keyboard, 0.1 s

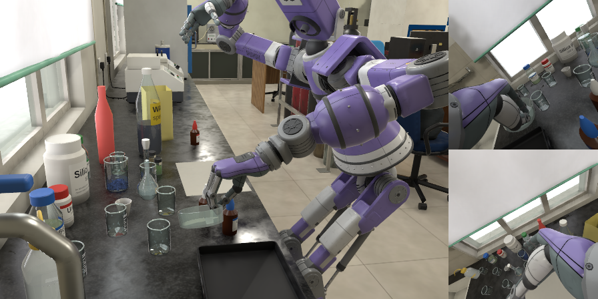R -73 36 1261, -4 57 -82, -91 32 26, 96, tips 15 -12 123, 21 106 124, 4 106 125, -13 107 122. L -8 381 760, -32 94 -7, 92 33 19, 0, tips 18 -41 123, 20 -54 126, 3 -48 123, -12 -49 121. Camera 1302, 1 32 95, 100 -2 0

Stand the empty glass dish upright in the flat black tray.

L> d16 f6 s15 i3 q2 j2
